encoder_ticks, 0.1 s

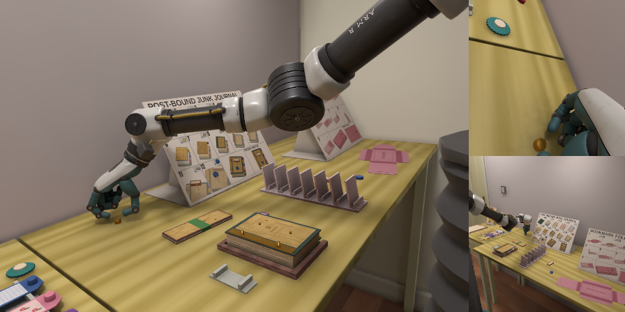R joints 24 48 53 58 -51 -25, 467 -637 790, 1 0 -100, 99 -13 1, 13, tips 17 27 106, 18 67 107, 6 43 74, -10 40 66, -21 39 60. Torso joints 351. Base. Camera 424 84 1092, -31 -92 -25, -94 33 -5
2317,2596,2653,2713,1471,1767,13,17,27,106,18,67,107,6,43,74,-10,40,66,-21,39,60,351,0,0,2048

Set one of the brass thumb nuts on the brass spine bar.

2332,2582,2620,2712,1484,1741,13,17,27,106,17,68,107,6,44,73,-10,40,65,-21,39,60,351,0,0,2048
